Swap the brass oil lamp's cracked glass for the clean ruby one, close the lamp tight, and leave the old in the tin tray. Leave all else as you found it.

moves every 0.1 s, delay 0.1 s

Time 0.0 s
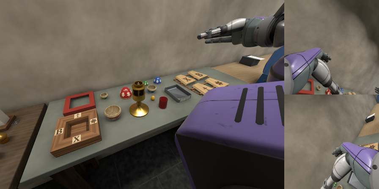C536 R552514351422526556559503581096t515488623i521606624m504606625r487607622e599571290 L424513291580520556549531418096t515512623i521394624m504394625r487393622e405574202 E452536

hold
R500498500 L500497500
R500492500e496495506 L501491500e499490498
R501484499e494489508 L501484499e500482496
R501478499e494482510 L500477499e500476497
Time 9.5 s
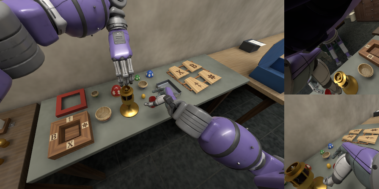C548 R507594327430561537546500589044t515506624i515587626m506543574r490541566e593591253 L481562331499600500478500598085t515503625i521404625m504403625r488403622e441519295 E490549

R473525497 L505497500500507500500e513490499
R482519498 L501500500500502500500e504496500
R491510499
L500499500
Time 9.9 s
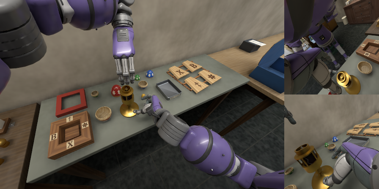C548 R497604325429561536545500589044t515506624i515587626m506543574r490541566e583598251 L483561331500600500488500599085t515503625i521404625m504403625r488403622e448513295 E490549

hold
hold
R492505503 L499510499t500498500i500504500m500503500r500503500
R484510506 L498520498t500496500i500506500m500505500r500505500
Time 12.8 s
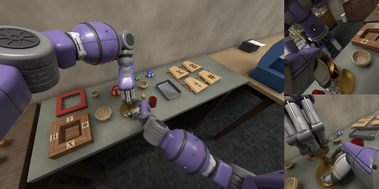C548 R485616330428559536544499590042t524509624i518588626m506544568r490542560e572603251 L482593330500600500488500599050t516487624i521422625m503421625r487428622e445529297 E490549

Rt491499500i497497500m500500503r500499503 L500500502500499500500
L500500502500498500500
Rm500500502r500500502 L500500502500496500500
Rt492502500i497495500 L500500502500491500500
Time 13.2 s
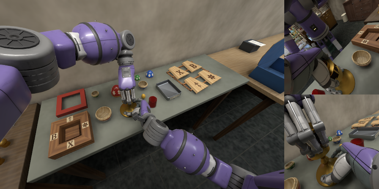C548 R485616330428559536544498590044t524507624i518589626m506544571r490540563e572603251 L482593330500600500486500599050t515487624i521422625m503421625r487428622e445529297 E490549

Rm500500499r500500499 L500500501500482500500
Rt492503500i497494500 L501500501500470500500
Rm500500498r500500498 L501500501500457499500
L501500501500448499500t508464491i499521496
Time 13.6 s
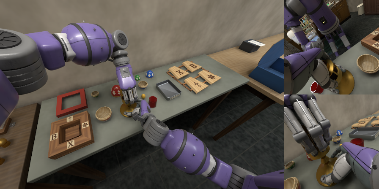C548 R485616330428559536544499590044t523507624i518589626m506544571r490541563e572603251 L482593330499600500455500589050t511487624i522423625m504420625r487427622e438529296 E490549

L501500502500446500500
L501500502500447500500e454487479
L500500502501447499500
Ri497495500 L499500502500448499500e469475479
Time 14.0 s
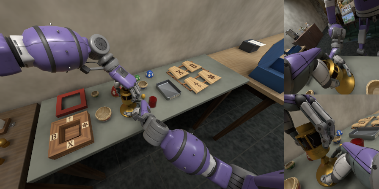C548 R485616330428559536544499590044t523507624i518589626m506544570r490541562e572603251 L483593329499600500405499531050t516487624i522422626m504421625r487428621e417526289 E490549

Rt492502500 L500500502500448499500t502464491i499523495
L499500502500457500500
Rr500500501 L499500501500474499500
Rm500500501 L499500501500487500500
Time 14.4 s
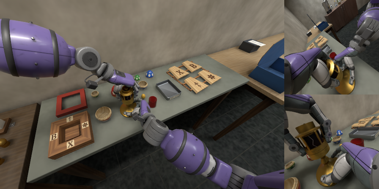C548 R485616330428559536544499590044t523507624i518589626m506544570r490541562e572603251 L483593329500600500406500465050t517486625i522422626m504421625r487429621e409512282 E490549

Rt492502500i497496500 L499500501500491500500e511480500
Rt492501500 L499501501500492500500
Rm500500501r500500501 L499501501500491500500t500464491m501514497
Ri497497500 L499500501500491500500
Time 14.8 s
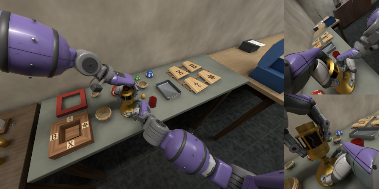C548 R485616330428559536544499590045t523507624i518589626m506544571r490541563e572603251 L483593330500600500412500453050t517487625i522422626m504421625r487429621e413504281 E490549

Rm500500501r500500501 L499500501500492500500
Rm500500501r500500501 L498501502500492501500
Rm500500501 L498501502500491501500e517484500
Rt492500500 L498500501500491500500e512489499
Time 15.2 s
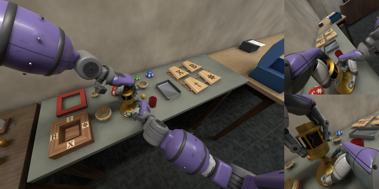C548 R485616330428559536544499590045t523507624i519589625m506544572r490541564e572603251 L483593330500600500419500442050t516487625i522422626m505420625r487428622e420496281 E490549

Rm500500501 L498501500499492500500e507493499
L499501500499491501500e499499499
Rt492501500 L499502500500484501500e476520499
Rt492502500i497496500 L499501501500476500500
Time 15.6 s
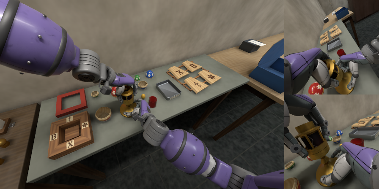C548 R485616330428559536544499590045t523506624i519589625m506544573r490541564e572603251 L484593329500600499427499431050t515486624i522422626m505420625r487428622e423493281 E490549

Rt492503500i497495500m500500499 L498501502500472500500
Rr500500499 L498501502500468501500t504465491i498523495r501505499
L498501502500459501500e509514511
Rm500500499 L498501502500451500500
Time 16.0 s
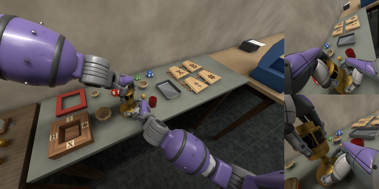C548 R485616330428559536544499590046t523506624i519590625m506544572r490541564e572603251 L484593330500600500464500407050t516486625i522422626m505420625r487428622e414504282 E490549

Rt492502500i497496500 L499501502500448500500e533504518
L499501502500447501500
Rm500500501r500500501 L498500502500447501500t500464491r501502499e535517518
L498500502500449500500
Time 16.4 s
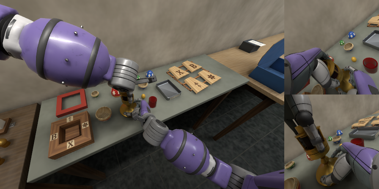C548 R485616330428559536544499590046t523506624i519590625m506544571r490541563e572603251 L483593331500600500541500409050t517487625i521422626m504421625r488429621e427508289 E490549

Ri496497500 L498501502500449500500
L498501501499452501500
L499500501499463501500e524511506
Rt492501500 L499501500500474501500e519502503
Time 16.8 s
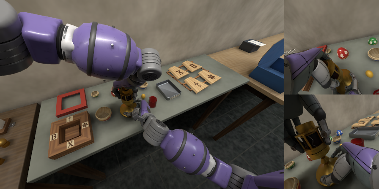C548 R485616330428559536544499590046t523506624i519590625m506544572r490541564e572603251 L483593331500600500592500460050t516487625i521422626m504421625r488429621e440516295 E490549

Rm500500501 L499501500500487500500
Rr500500501
hold
Ri497496500
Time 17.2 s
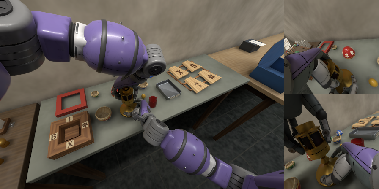C548 R485616329428559536544499590046t523506624i518590625m506544573r490541565e572603251 L483592331500600500597500477050t516487625i521422626m504421625r488429621e445517295 E490549

Lt500475495i499515497m500509498r500502500
L500500500500502500500t500494500i500504500m500502500r500501500
L500500500500503500500t500501500i500499500m500499500r500499500
L500500501500504500500t500501500i500499500m500499500r500498500
L500500501500507500500t499501500i500498500m500498500r500497500
L500500501500515500500t499502500i500498500m500498500r500497500
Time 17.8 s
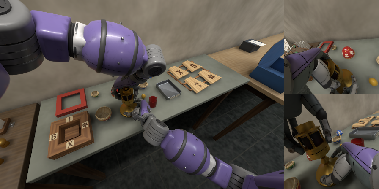C548 R485616329428559536544499590046t523506624i519590625m506544573r490541565e572603251 L483592331500600500596500474055t517490625i522420626m504420626r488427621e445516295 E490549

L500501500500526500500t499506500i500494500m500494500r500490500e486490496
L501501500500539500500i500494500m500494500r500489500
L501500500499548500500t499502500i499496500m500497500r500491500
L501500500499552499500t499499500e457500489
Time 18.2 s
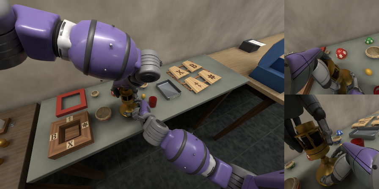C548 R485616330428559536544499590046t523506624i518590625m506544573r490541565e572603251 L483592331500600500580501440065t516494625i522415626m504414626r488418621e439513294 E490549

L500500500500551499500t500498500r500498500
L500501499500552499500t500498500e456499482
L500501499500551499500e461496480
L500500499500551499500
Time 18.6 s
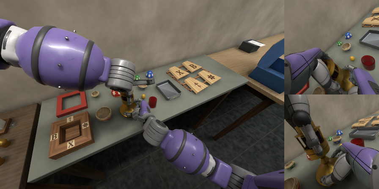C548 R485617330428559536544499590046t523505624i518590625m506544573r490541565e572603251 L484593330500600500514500401065t515493625i521414626m504414626r488414621e421513288 E490549

L499500500500548499500e476493483
L498500500500538499500
L499500501500528499500
L499501501499525500500
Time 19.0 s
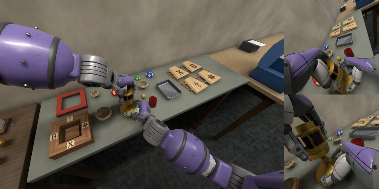C548 R485616330428559536544499590046t523505624i519590625m506544573r490541565e572603251 L483593329500600500447500415064t515493625i521414626m504414626r488414621e410509281 E490549

L499500501499524500500
L499499503500523500500e499502500
L500500502501522500500e486527500
L499501500500521500500e480540499
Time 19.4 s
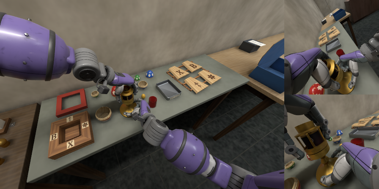C548 R485616330428559536544499590046t523505624i519590625m506544573r490541565e572603251 L483592330500600500420500440064t515493625i521414626m504414626r488414621e411506280 E490549

L499501500500522500500e485540499
L499501500500527500500e491545501
L498501501500537500500
L497501501500546500500
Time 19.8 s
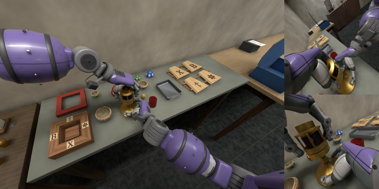C548 R485616330428559536544499590046t523505624i519590625m506544573r490541565e572603251 L483592329499600500404499471064t515493625i521414626m504414626r488414621e404523280 E490549

L499500501500550500500
L500501501500551500500
L500501502500553500500e547506523
L499501502500552501500
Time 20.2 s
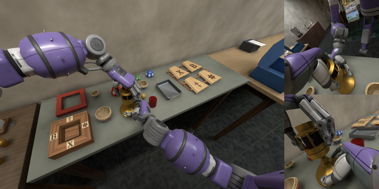C548 R485616330428559536544499590046t523505624i519590625m506544573r490541565e572603251 L482592329500600500409500542064t515493625i521414626m504414626r488414621e415535288 E490549

L499501502501552501500e553495519
L499501502501548501500
L499500503501538502500
L499500502501527502500
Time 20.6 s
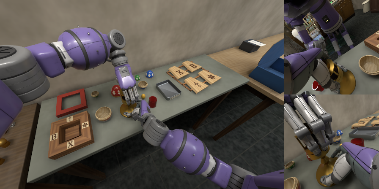C548 R485616330428559536544499590046t523505624i519590625m506544573r490541565e572603251 L482593330502600500464501593064t515493625i521414626m504414626r488414621e437535295 E490549

L499500502501513502500
hold
hold
hold
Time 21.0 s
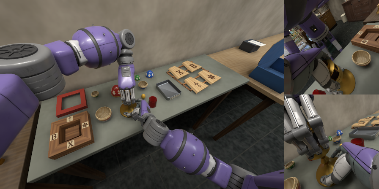C548 R485616330428559536544499590046t523505624i519590625m506544573r490541565e572603251 L482592330500600500488500599064t515493625i521414626m504414626r488414621e443535296 E490549

L500501501500500500500
Li500499500m500501500r500501500
Lt500496500i500503500m500505500r500505500
L500500501500499500500
L500500501500497500500m500505500r500505500e498496500
L500501501500496500500t500497500i500504500m500506500r500505500
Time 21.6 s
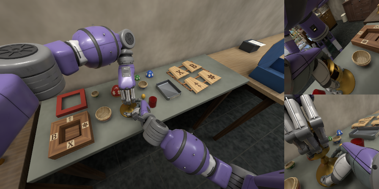C548 R485616330428559536544499590046t523505624i519590625m506544573r490541565e572603251 L482592330500600500487500599058t515490625i521416626m504418626r488418621e443535296 E490549

L500501501500489500500t500497500m500501500r500505500
L500501500500480500500t500496499i500504499r500505500
L499501500500468500500t500499500i500501500m500502499
L500500500500456500500t501486498i500508499m500508498e457500489
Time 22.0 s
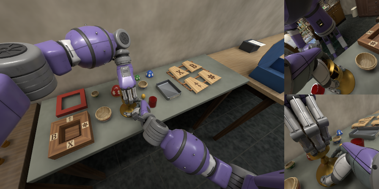C548 R485616330428559536544499590046t523505624i519590625m506544573r490541565e572603251 L482593330499600500465499594054t515488624i521419625m504418626r488424621e439534296 E490549

L501500500500449500500t502473495i500515498m500512497
L501500500500448499500t503465491i499520496m500514497e449495480
L501500501500448499500
L501500501500448499500t502465491i499522496m500516497r500502500e459488477
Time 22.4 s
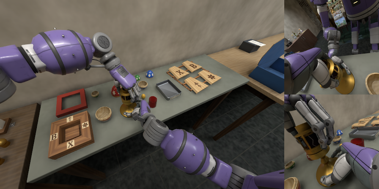C548 R485616330428559536544499590046t523505624i519590625m506544573r490541565e572603251 L482593329499600500410499544051t516485624i521420625m504419625r488425621e419534290 E490549

L501499501500452499500
L501500501500455499500e479473484
L501500502500460500500r500505499
L500500502500467500500e500463495
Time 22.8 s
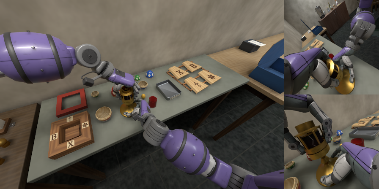C548 R485616330428559536544499590046t523505624i519590625m506544573r490541565e572603251 L483593329499600500403499476050t516485624i521421625m504419626r488426622e405526281 E490549

L500500502501471499500
L500500502500473500500e509470499
L499500501499473500500e505488500
L500501501500471500500
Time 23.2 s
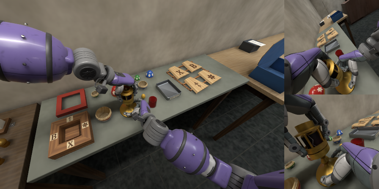C548 R485617330428559536544499590047t523505624i519590625m506544573r490541565e572603251 L483593329499600500422499437050t516486624i521421625m504420626r487428621e407511280 E490549

L500500502500468500500
L500500502500466500500
L499500502500460500500
L499500503500452500500t500464490e524507517
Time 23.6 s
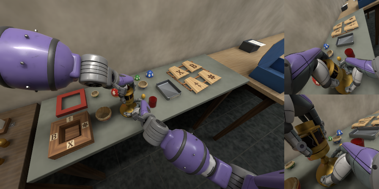C548 R485616330428559536544499590047t523505624i519590625m506544573r490541565e572603251 L484592330500600500461499408050t516486624i521421625m504420626r487428621e408514281 E490549

L499500503500448500500
L499500503500448500500e540505521
L498500503500447501500
L498500502500449501500e541507516
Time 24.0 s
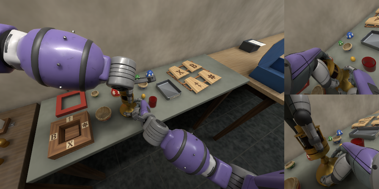C548 R485616329428559536544499590047t523505624i519590625m506544573r490541565e572603251 L484592330501600500537499407050t516486624i521421625m504420626r487428621e421516289 E490549

L498500502500449501500
L498500502500450501500
L498500501500459501500
L498500501500471501500e518508504
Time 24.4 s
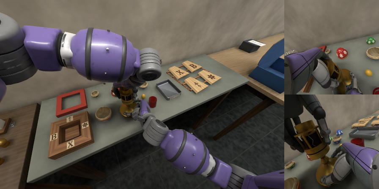C548 R485616330428559536544499590047t523505624i519590625m506544573r490541565e572603251 L483592331501600500590499457050t515486624i521422625m504420626r487428621e438522295 E490549

L499500500500484501500
L499500500
L499500500500500500500
hold
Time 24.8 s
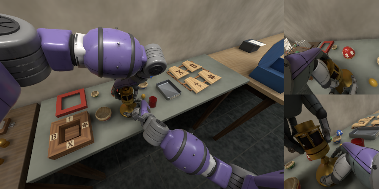C548 R485616329428559536544499590047t523505624i519590625m506544573r490541565e572603251 L483592331500600500597500477050t515486624i521422625m504420626r487428621e442524296 E490549

Lt501472494i499515498m500511498r501502500
L499500501500502500500t500490499i500505499m500504499r500501500
Lt500501500i500499500m500499500r500499500
L499500501500503500500t500501500i500499500
L500500501500506500500t499501500i500498500m500498500r500497500
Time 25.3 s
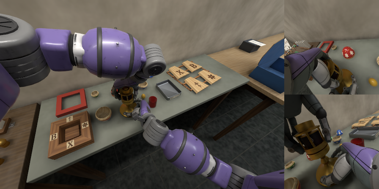C548 R485616330428559536544499590047t523505624i519590625m506544573r490541565e572603251 L483592331500600500597500475053t516488625i521421625m504420626r487428621e442524296 E490549

L500500500500514500500t499501500i500498500m500497500r500497500
L500501500500523500500t499505500i500495500m500494500r500492500
L501501500500536500500t499506500i500494500r500489500e478487494
L501501500500547500500i500496500m500498500r500490500
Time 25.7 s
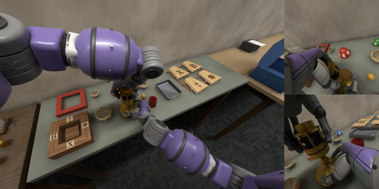C548 R485616330428559536544499590047t523505624i519590625m506544573r490541565e572603251 L483592331500600500590500456059t515491625i521418626m504416626r487424621e438522295 E490549

L501500500500550500500t500500499e465488488
L500500499500551500500t500498500
L500500499500551499500m500501499e459491481
L500500499499552499500
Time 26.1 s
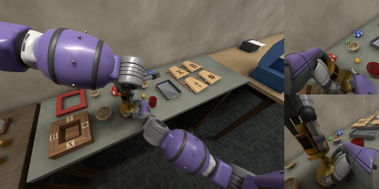C548 R485616330428559536544499590047t523505624i519590625m506544573r490541565e572603251 L483592331499600500537500407065t515494624i521414626m504414626r487414621e424517290 E490549

L500501499499552500500t500499500e463497479
L500501500500549499500e473495481
Re501500501 L499500500500541499500
L499500501500533499500e495485492
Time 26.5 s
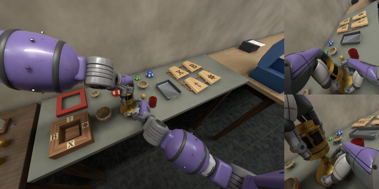C548 R485617330428559536544499590047t523505624i519590625m506544573r490541565e572603251 L484593330499600500461499408063t515493624i521414626m504415625r487414621e409515282 E490549

L499501501499529499500
L499499502500527499500
L499500502500526500500e494510499
L499500501500525500500
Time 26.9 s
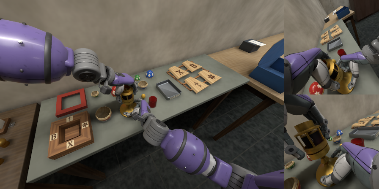C548 R485616330428559536544499590047t523505624i519590625m506544573r490541565e572603251 L483592329500600500423500436063t515492624i521414626m504415625r487414621e408509280 E490549

L499501501500525500500
L499501500500529500500
L500501500500536500500
L499501500500543500500e514529513
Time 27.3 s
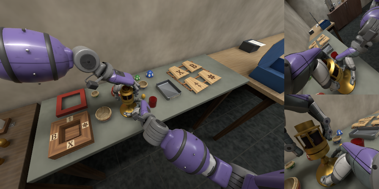C548 R485616330428559536544499590047t523505624i519590625m506544573r490541565e572603251 L483592330499600500405499470063t515492624i521414626m504415625r487414621e405521280 E490549

L499501501500547500500
L499500502500551500500e536515522
L499500502500552500500
L499500502500552500500e549505521
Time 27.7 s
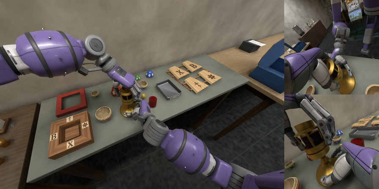C548 R485616330428559536544499590047t523505624i519590625m506544573r490541565e572603251 L482592329500600500408500539063t515492624i521414626m504415625r487414621e415532287 E490549

L499501502500551501500
L499501502501551501500
L500502502501542501500e542496510
L500501502501530502500
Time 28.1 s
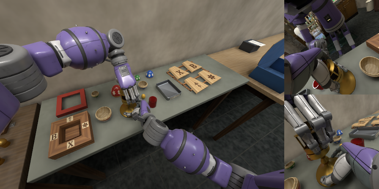C548 R485617330428559536544499590047t523505624i519590625m506544573r490541565e572603251 L482592330502600500461501592063t515492624i521414626m504415625r487414621e436535295 E490549

L499500502501516502500
hold
hold
hold
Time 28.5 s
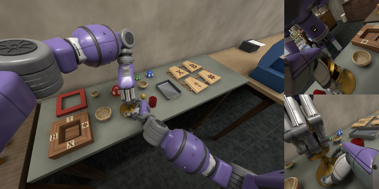C548 R485616330428559536544499590047t523505624i519590625m506544573r490541565e572603251 L482592330501600500488500599063t515492624i521414626m504415625r487414621e443533296 E490549

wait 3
L500501501
hold
hold
L500501501500499500500t500495500i500505500m500505500r500505500
L500501501500498500500
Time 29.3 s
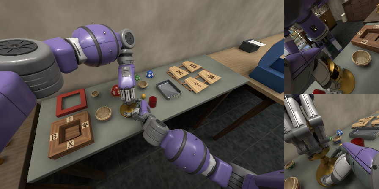C548 R485616330428559536544499590047t523505624i519590625m506544573r490541565e572603251 L482592330500600500488500599063t515492624i521414626m504415625r487414621e444533296 E490549

L499501501500497500500i500505500m500505500r500505500
L499500500500495500500t500496500i500505500m500499500r500505500
L500500500500487500500t500496500i500505500m500499500r500505500
L500500501500477500500t501494500i499503500m500502500
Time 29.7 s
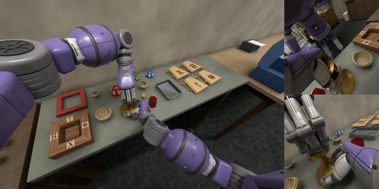C548 R485616330428559536544499590047t523505624i519590625m506544573r490541565e572603251 L482592330500600500481500598055t515488624i522420626m504417625r487421621e442533296 E490549

L500501500500465500500t502480497i499510499m500507499
L501501500500454500500t503468493i499518497m500511498e455499488
L501500500500448499500t503466491i499521496m500511498
L501500500500449499500t503465490i499523495m500514497r500501500e451494479
